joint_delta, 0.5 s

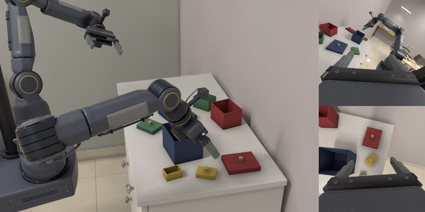R joints 89 41 96 93 118 -62 0, 492 -455 123, 53 3 -85, 12 -99 4, 110. L joints 10 8 -5 106 54 89 86, 380 131 239, -2 -97 -23, -91 -8 40, 110. Torso joints 523. Base. Camera 50 -1260 757, 32 82 -48, 92 -38 -4

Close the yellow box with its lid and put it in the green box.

R507512515492515483492500 L500500500500500500500500 B500500500
